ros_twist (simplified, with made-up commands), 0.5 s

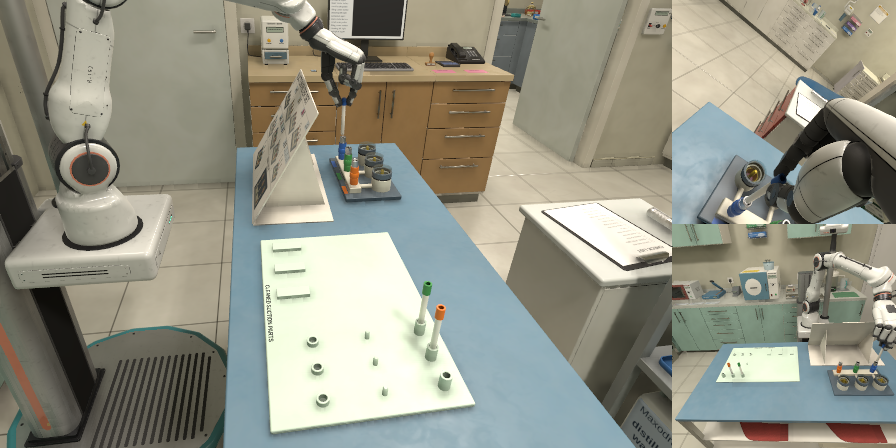R 666 258 207, 7 -2 -100, 100 1 7, 0, tips 22 52 176, 23 80 178, 9 64 89, -14 61 79, -31 59 73. Base. Camera 440 -939 541, 15 84 -52, 99 -16 4

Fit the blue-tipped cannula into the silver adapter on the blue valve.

twist: {linear: {x: -0.001, y: 0.000, z: -0.016}, angular: {x: 0.00, y: 0.00, z: 0.00}}
gripper: {position: 0.000}
thumb: {thumb_x: 0.000, thumb_y: 0.000, thumb_z: 0.000}
index: {index_x: 0.000, index_y: 0.000, index_z: 0.000}
middle: {middle_x: 0.000, middle_y: 0.000, middle_z: 0.000}
ring: {ring_x: 0.000, ring_y: 0.000, ring_z: 0.000}
little: {little_x: 0.000, little_y: 0.000, little_z: 0.000}
cmd_vel: {linear: {x: 0.000, y: 0.000}, angular: {z: 0.000}}
